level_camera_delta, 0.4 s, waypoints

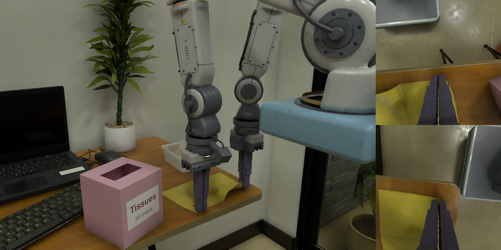R 146 363 735, 0 100 0, 57 0 -82, 2. L 29 370 629, 0 100 0, -82 0 -57, 2. Camera 1134, 0 27 96, 100 0 0

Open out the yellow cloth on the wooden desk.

R502500500500500500498 L502501499500500500510
